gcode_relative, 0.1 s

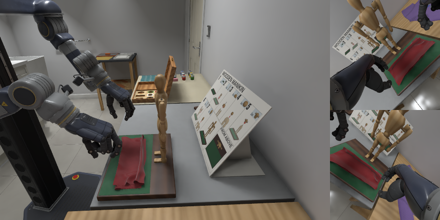R 545 -252 151, 0 0 -100, 94 33 0, 34, tips 15 22 125, 24 72 126, 6 71 125, -10 40 66, -21 39 60. L 502 -38 152, 0 0 -100, -100 1 0, 35, tips 15 -22 124, 24 -72 125, 7 -72 125, -10 -40 66, -22 -40 59. Base. Camera 811 -606 491, -20 87 -46, 98 21 -3

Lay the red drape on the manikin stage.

M2
